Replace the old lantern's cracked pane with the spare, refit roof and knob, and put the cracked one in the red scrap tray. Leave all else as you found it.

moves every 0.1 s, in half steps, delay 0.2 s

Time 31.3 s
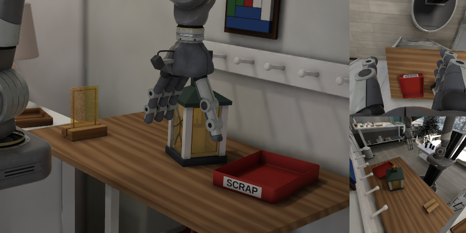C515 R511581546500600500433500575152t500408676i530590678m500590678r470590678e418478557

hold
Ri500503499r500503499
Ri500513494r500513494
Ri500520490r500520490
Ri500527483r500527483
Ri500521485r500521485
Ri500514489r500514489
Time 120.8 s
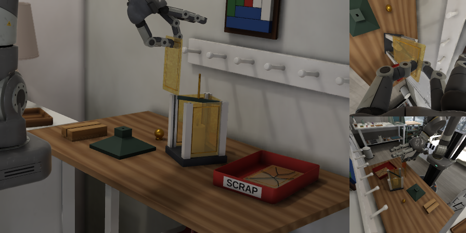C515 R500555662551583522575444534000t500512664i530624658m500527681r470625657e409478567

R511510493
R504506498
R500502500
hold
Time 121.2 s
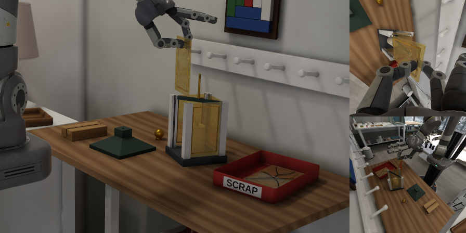C515 R505556659553582522576442531000t500512664i530624658m500527681r470625657e409478567

hold
hold
R498500499500502500500
hold
hold
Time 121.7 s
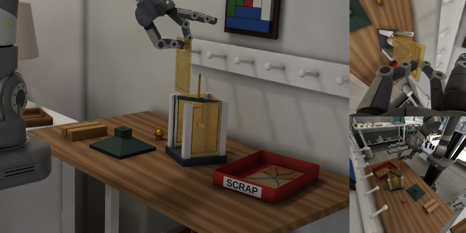C515 R505556658554582522576442530000t500512664i530624658m500527681r470625657e409478567

hold
R500506500
R498512499
R498514499497500500500
R498510499
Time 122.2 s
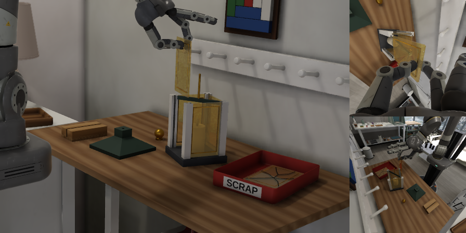C515 R505558658554582522576442530000t500512664i530624658m500527681r470625657e409478567

R500510500
R500510500
R500510500
R498508499
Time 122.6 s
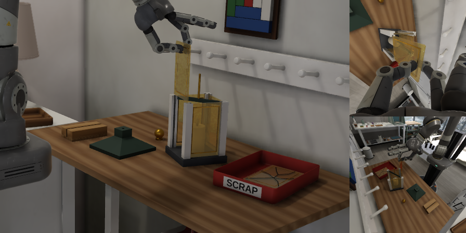C515 R505560658553582521576443531000t500512664i530624658m500527681r470625657e410478568

R498504499
hold
hold
R500512500
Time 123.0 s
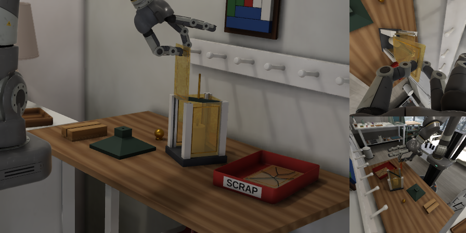C515 R504561658553582521576443531000t500512664i530624658m500527681r470625657e410478568

R500526500
R502540501
R500550500
R498558499
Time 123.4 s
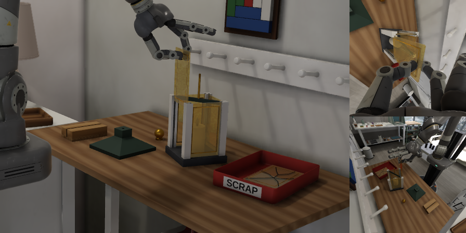C515 R505567658553582521576443531000t500512664i530624658m500527681r470625657e410478570

R498562499
R500562500
R500562500
R500560500e502506537
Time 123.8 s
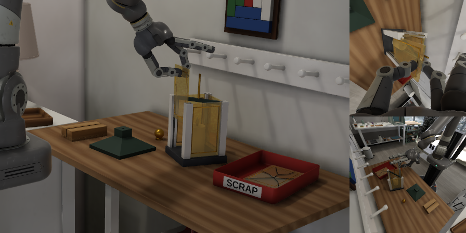C515 R505582658553582521576443531000t500512664i530624658m500527681r470625657e412479576

R500560500
R497558500
R500552497
R501540498
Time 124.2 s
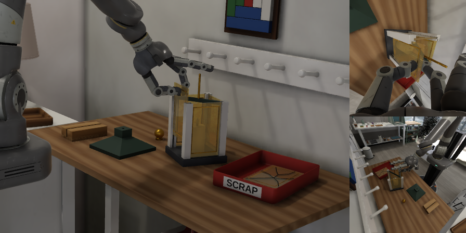C515 R505594658553582521576443531000t500512664i530624658m500527681r470625657e413481584

R500526500
R498518499
R498512499
R500506500
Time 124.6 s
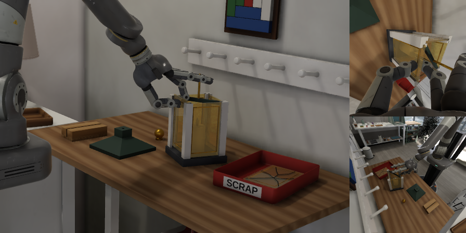C515 R505601658553582521576443531000t500512664i530624658m500527681r470625657e413483589

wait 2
Rt500505496m500489497
Rt500500501i500501500m500499500
Rt500498500i500501500m500501500
Rt500497501m500502500
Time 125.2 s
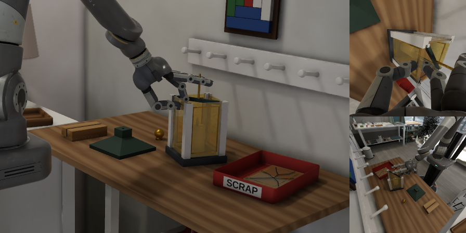C515 R504602658553582521576443531000t500512664i530624658m500528682r470625657e413483590

Rt500496500m500503499
Rt500482505m500504498
Rt500466509m500509497
Rt500461510m500514498
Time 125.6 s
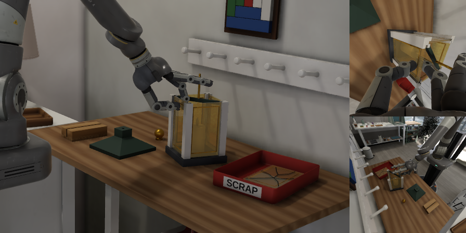C515 R504602658553582521576443531002t500506665i530621660m500532681r470625657e413483590

Rt500466507i500504496m500510498
Rt500477504m500503499
Rt500486501m500497499
Ri500505496
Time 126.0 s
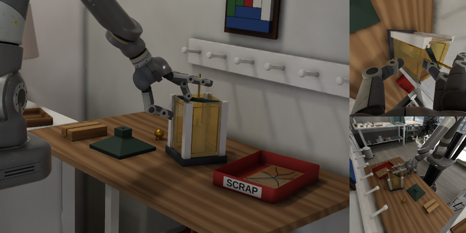C515 R504602658553582521576443531053t500467675i530621660m500543678r470625657e413483590

Rt500496500
Ri500503497
Rm500499500
hold
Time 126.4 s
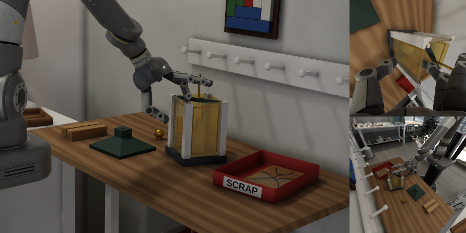C515 R505602658553582521576443531057t500460675i530625657m500540678r470625657e413483590

hold
R500484500
R500464500
R494440501503502502500
R486430502505506504500
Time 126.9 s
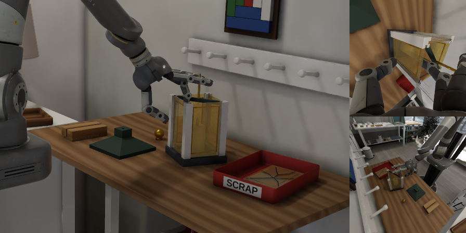C515 R505598658553582521576443531057t500459676i530625657m500539678r470625657e413482587

R469456501511514506500
R452492503517522511500
R447512499520524513500
R449518493520526513500
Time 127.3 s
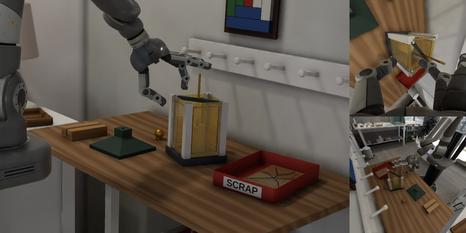C515 R498589659551583523581445518057t500459676i530625657m500539678r470625657e411479577

R451520492520526513500
R451522495519524515500
R453524499519526515500
R458524502519526515500
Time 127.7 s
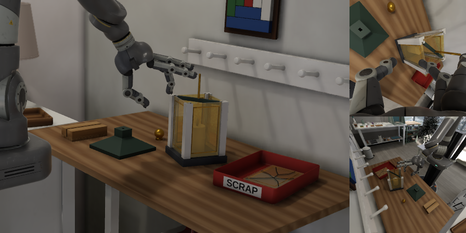C515 R488593658548584526587451496057t500459676i530625657m500539678r470625657e409478572

R460524512518524516500
R464524517518526516500
R469524527516526515500
R471524533516526515500
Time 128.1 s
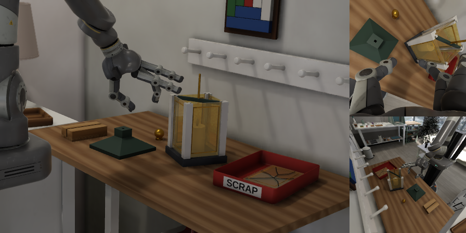C515 R478598659544585529589464471057t500459676i530625657m500539678r470625657e408478573

R475524539518526516500
R476524540518524516500
R478524541516524515500
R478524541516524515500
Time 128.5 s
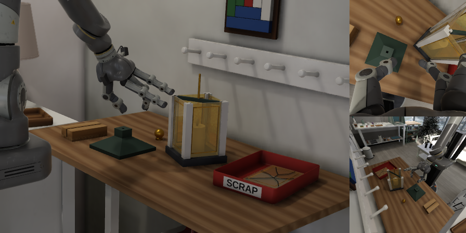C515 R472603667540586531584480449057t500459676i530625657m500539678r470625657e408480581

R479524537515522514500
R481524528511520511500
R483524522509514507500
R485524516506506505500
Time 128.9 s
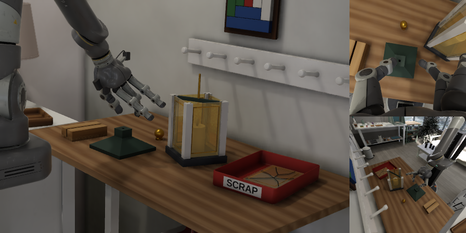C515 R467610676536587534573496432057t500459676i530625657m500539678r470625657e407482590

R491516508503502502500
R497506500
hold
hold
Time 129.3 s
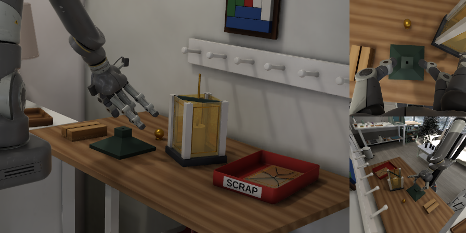C515 R465613679535587535571500429057t500459676i530625657m500539678r470625657e406483593

hold
hold
R500500500
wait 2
R500518500
R501534498
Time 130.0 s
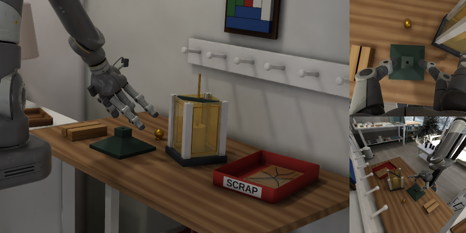C515 R464614679535587535571500429057t500459676i530625657m500539678r470625657e406483593

R500544500
R501544498499498502500
R501534498
R501524498500500500500
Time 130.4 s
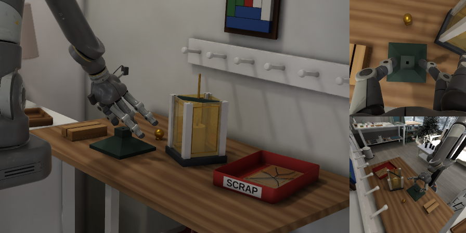C515 R464622679534587535571500430057t500459676i530625657m500539678r470625657e406487601

R498512499
hold
hold
hold
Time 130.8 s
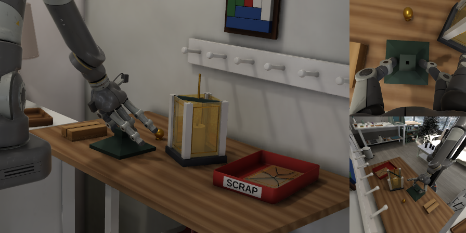C515 R465625678534587535571500430057t500459676i530625657m500539678r470625657e406488604

hold
Rt500508500m500492500
R500500500t500512500m500488500
Rm500488500
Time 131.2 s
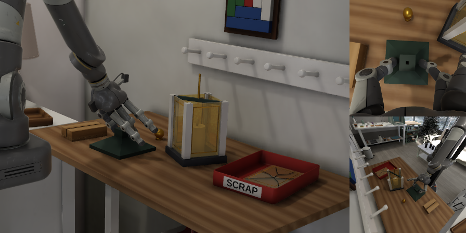C515 R465625678534587535571500430054t500461676i530625657m500538678r470625657e406488604

Rt500507499i500498502m500490498r500498502
Rt500515495i500493506m500476491r500493506
Rt500523491i500493506m500465484r500493506
R500492500i500492506m500467486r500492506
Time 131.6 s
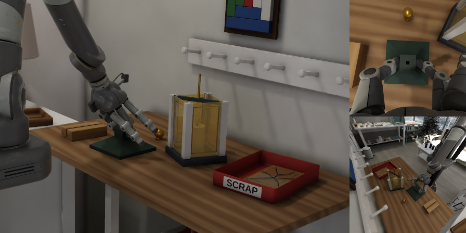C515 R465625679534587535571500430034t500470675i530621660m500527677r470621660e405488604

R500480500t500524492i500492506m500465486r500492506
R501462498t500524492i500492506m500464485r500492506
R501444496500502500500i500492505r500492505
R500426490500504500500t500523492i500492505m500465485r500492505
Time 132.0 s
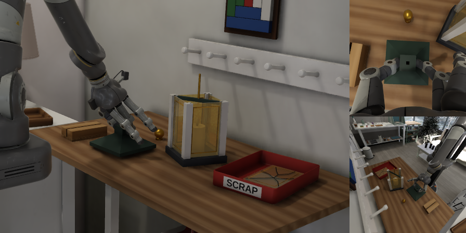C515 R465619678535587535571500430033t500471675i530612667m500527677r470611667e406486600

R502410484499508502500t500522492i500492505m500466486r500492505
R506404477499510502500t500521493i500492505m500467487r500492505
R509404472500512500500t500520493i500492504m500468487r500493504
R515404468498512499500m500469488
